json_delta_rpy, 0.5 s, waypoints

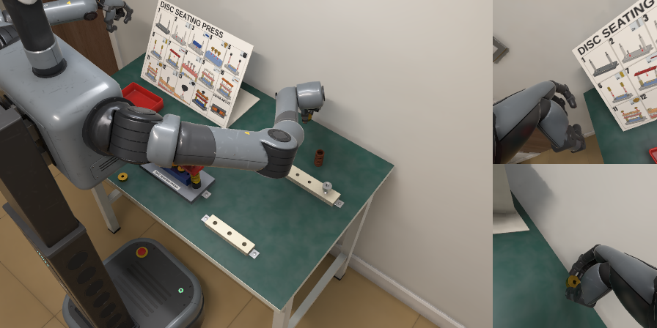R 688 -218 101, 1 0 -100, 89 46 1, 21, tips 17 28 123, 25 66 124, 6 66 124, -13 42 57. L 491 469 205, 1 -1 -100, -97 -26 0, 19, tips 17 -22 108, 26 -70 109, 6 -44 75, -13 -40 67. Base. Camera -225 -816 1222, 45 42 -79, 69 -73 0

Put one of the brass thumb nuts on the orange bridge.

{"right": {"position": {"x": -8.2, "y": -26.0, "z": 5.6}, "rotation": {"roll": 0.1, "pitch": 0.3, "yaw": 0.1}, "grip": 0.07, "thumb": {"thumb_x": 2.1, "thumb_y": 15.8, "thumb_z": -4.5}, "index": {"index_x": -0.9, "index_y": -8.2, "index_z": -2.2}, "middle": {"middle_x": 0.0, "middle_y": -8.3, "middle_z": -2.8}, "ring": {"ring_x": 0.2, "ring_y": -0.8, "ring_z": 0.6}}, "left": {"position": {"x": 0.2, "y": 0.3, "z": -0.2}, "thumb": {"thumb_x": 0.0, "thumb_y": -0.1, "thumb_z": 0.0}, "index": {"index_x": 0.2, "index_y": 0.0, "index_z": 0.0}, "middle": {"middle_x": 0.0, "middle_y": 0.0, "middle_z": 0.1}, "ring": {"ring_x": -0.2, "ring_y": 0.0, "ring_z": -0.6}}}
